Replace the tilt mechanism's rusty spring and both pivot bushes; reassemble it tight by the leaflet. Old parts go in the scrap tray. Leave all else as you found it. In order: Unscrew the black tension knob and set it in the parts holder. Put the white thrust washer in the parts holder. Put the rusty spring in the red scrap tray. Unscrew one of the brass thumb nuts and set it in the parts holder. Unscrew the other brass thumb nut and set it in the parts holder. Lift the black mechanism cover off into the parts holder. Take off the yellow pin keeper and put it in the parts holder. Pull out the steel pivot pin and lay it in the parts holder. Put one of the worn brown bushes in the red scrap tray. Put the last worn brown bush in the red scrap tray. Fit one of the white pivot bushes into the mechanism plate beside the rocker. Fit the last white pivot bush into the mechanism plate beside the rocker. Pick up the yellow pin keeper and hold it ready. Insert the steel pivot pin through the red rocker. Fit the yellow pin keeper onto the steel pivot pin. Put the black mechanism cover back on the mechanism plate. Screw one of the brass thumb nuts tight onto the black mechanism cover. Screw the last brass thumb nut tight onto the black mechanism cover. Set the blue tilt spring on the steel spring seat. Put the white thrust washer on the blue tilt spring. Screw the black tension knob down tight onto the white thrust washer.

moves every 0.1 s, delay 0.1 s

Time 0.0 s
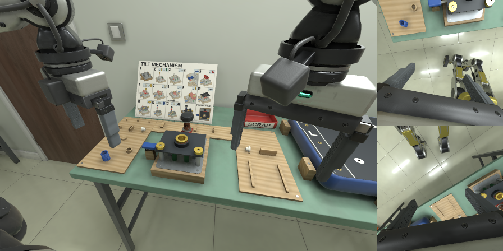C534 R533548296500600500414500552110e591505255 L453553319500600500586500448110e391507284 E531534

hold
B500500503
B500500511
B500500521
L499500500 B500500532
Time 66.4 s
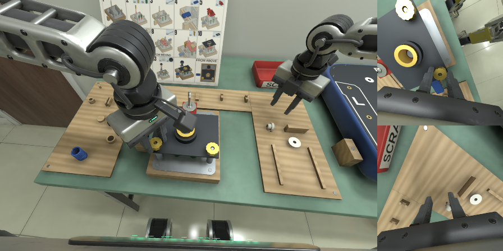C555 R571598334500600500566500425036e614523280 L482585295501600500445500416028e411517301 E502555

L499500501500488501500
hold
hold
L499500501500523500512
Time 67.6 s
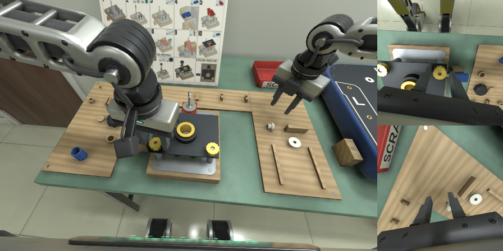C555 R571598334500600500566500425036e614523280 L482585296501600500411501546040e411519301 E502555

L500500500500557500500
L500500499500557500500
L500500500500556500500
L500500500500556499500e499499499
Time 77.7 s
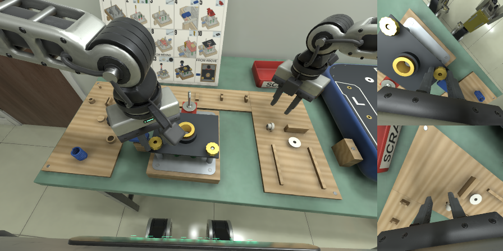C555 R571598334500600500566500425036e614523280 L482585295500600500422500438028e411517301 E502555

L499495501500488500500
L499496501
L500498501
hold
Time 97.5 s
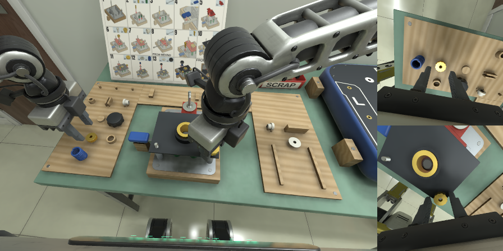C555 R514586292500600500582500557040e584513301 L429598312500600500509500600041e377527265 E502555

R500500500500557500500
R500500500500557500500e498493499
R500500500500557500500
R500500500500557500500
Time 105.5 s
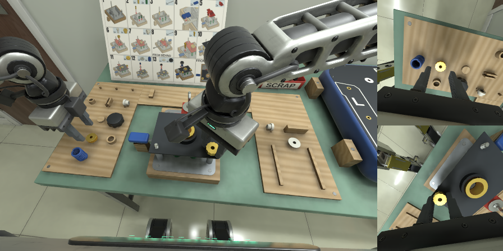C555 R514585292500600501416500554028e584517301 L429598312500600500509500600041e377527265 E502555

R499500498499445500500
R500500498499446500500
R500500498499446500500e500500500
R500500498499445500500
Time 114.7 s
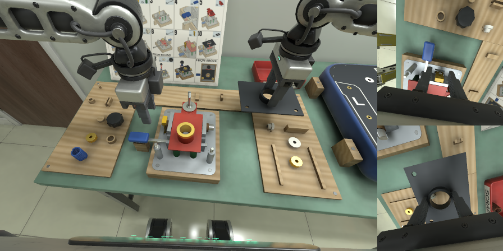C555 R562588336500600500509500600053e612525283 L480583316500600500509500600036e412518302 E502555

R545529522 L510501501
R535530518
R521528512
R510525506
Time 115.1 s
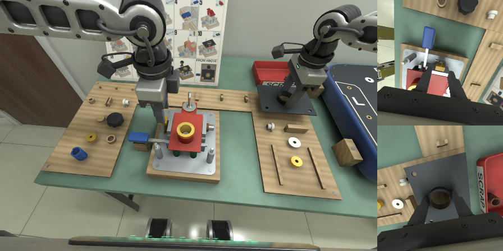C555 R580601344500600499509501600053e612531282 L485583316500600500509500600036e414518303 E502555

R504517502 L500500500
R500509501
R499503500
R499501500500500500513
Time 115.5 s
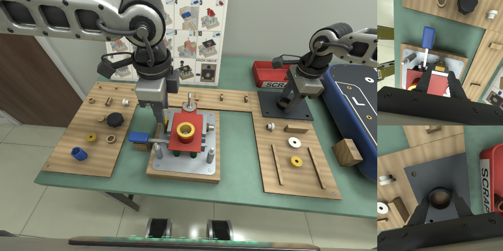C555 R582607345500600500509500600053e612533283 L485583316501600500509500600036e414518303 E502555

hold
hold
hold
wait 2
R500496500 L500502500
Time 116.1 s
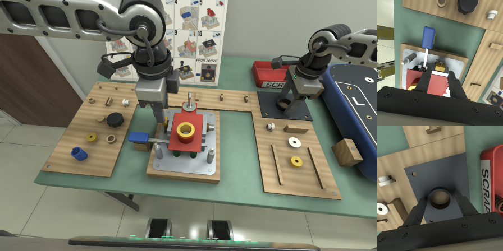C555 R582607345500600500509500600066e612533283 L485583316501600500509500600036e414518303 E502555

R500491500 L500505500
R500484500e501490500 L500511499
R500481500 L500517499
R500483500 L500517500
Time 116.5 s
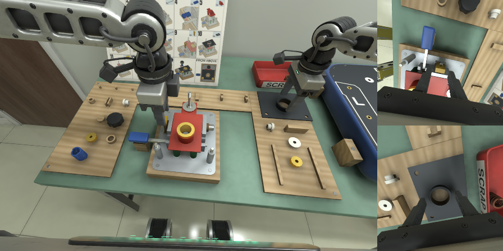C555 R582601345500600500509500600066e612529282 L485588316501600500509500600036e415520303 E502555

R500488500 L500514500
L500508500
R500498500
hold
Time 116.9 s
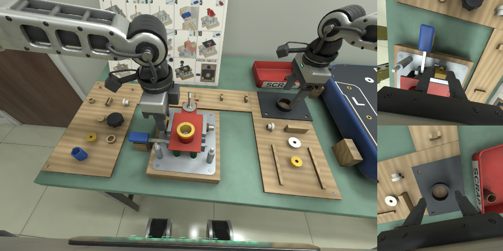C555 R582598345500600500509500600066e613528282 L485592316501600500509500600036e415522303 E502555

L500500500500500500464
hold
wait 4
L500496500
R499500499500500500468 L500492500
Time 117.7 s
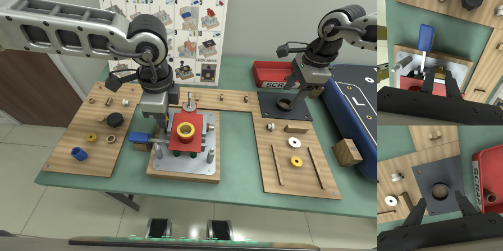C555 R582598345500600500509500600066e613528282 L485592316501600500509500600023e415522303 E502555

R493498496 L500483500
R485495492 L500473500
R471492485 L497472501
R459490480 L494473504e495484495
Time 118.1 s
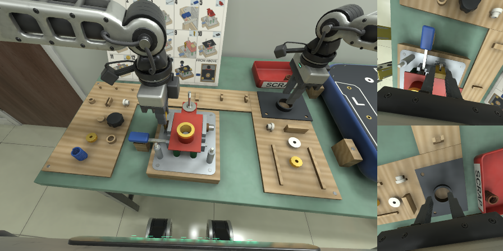C555 R577597343500600500509500600034e613528282 L484584316501600500509500600023e414518303 E502555

R450487475 L484479510
R445486473 L472488517
R443486472 L459501525
R443485472 L450511531
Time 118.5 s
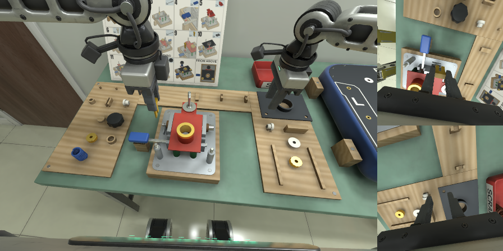C555 R555592332500600500509500600034e608525287 L476577322501600500509500600023e405517298 E502555

R444486472e476489520 L445517534
R444487472 L443518535
R447492474 L443517535e481509485
R452498476 L445517534e487506489
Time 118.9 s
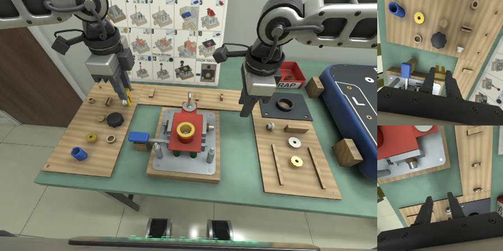C555 R531585320500600500509500600034e596521296 L452584336501600499509501600023e395521290 E502555

R464509482 L453519530
R476519488 L463519524
R489524494 L477516515
R497522499 L488511507
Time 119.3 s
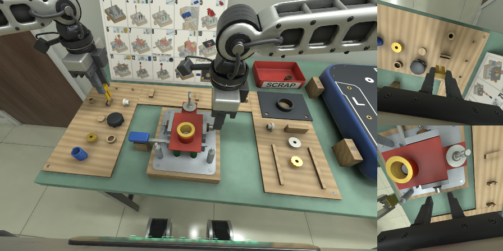C555 R517590313500600500509500600034e587524301 L433591348501600499509501600023e393525289 E502555

R500516500 L495506502
R500509500
R500504500
R500501500500500500466
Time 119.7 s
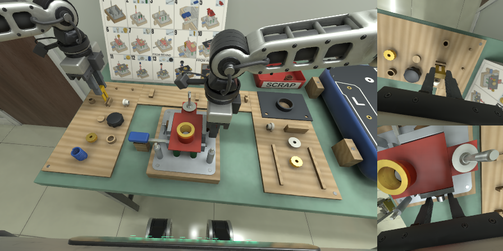C555 R517596313500600500509500600034e587527301 L431594349500600500509500600023e393526289 E502555

hold
R500500500
hold
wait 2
R505500500 L501501501
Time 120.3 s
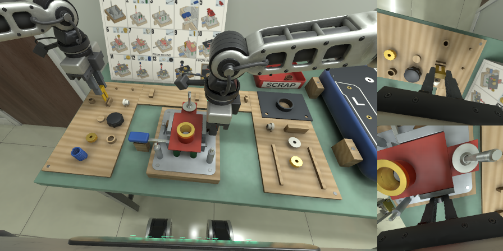C555 R517597313500600500509500600017e587527301 L431594349500600500509500600023e393526289 E502555

R512500499 L501503502
R522500498 L501507501
R530499497 L501511500
R536499497 L500512500
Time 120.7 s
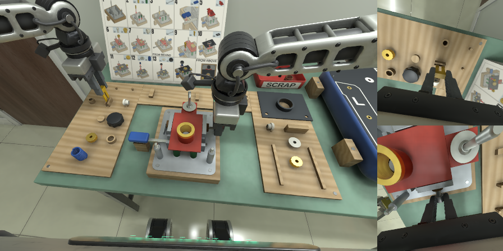C555 R524597312500600500509500600017e595526297 L432596349500600500509500600023e394527289 E502555

R539500497 L500510500
R540500496 L500505500
R540500496e530495473
R538500496e528496472
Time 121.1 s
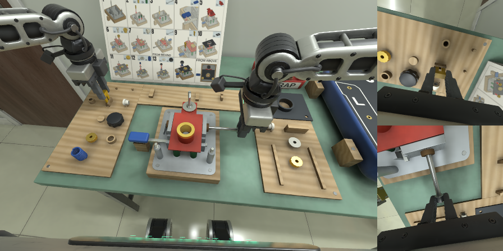C555 R540597311500600500509500600017e609526286 L431599349500600500509500600023e394528290 E502555

R535499499
R529499507
R522499518
R514499536
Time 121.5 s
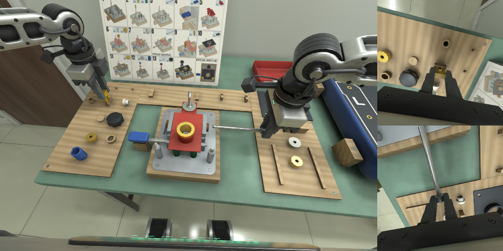C555 R554596312500600500509500600017e616526278 L431599349500600500509500600023e394528290 E502555

R508500551
R503503562
R501506565e471503530
R500510557e470504527
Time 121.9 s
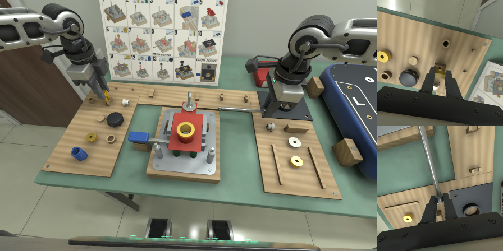C555 R558597335500600499509501600017e607527288 L431599349500600500509500600023e394528290 E502555

R500513545 L500501500
R500514528
R500510515
R500506505
